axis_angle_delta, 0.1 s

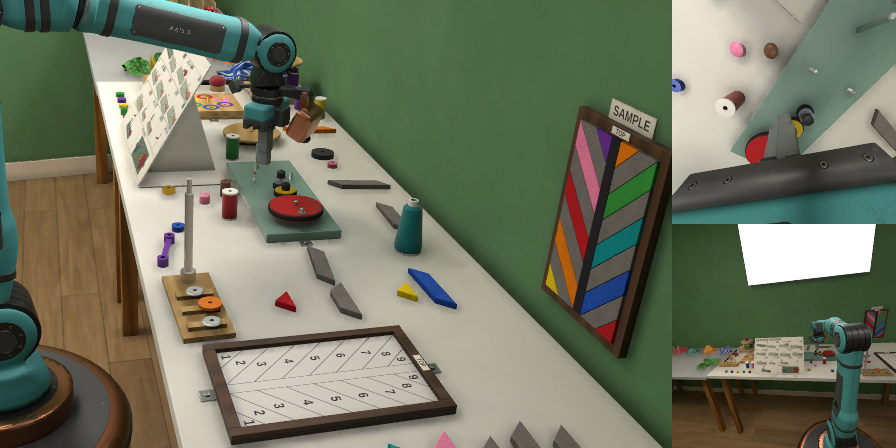R 585 -88 105, 0 0 -100, 87 50 0, 0. Base. Camera -290 -1436 690, 57 71 -41, 80 -59 8

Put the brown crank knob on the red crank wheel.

position: -1.8 2.6 0.0; rotation: 0.00 0.00 1.00 22.0; gripper: 4.0
base: 0.0 0.0 0.0
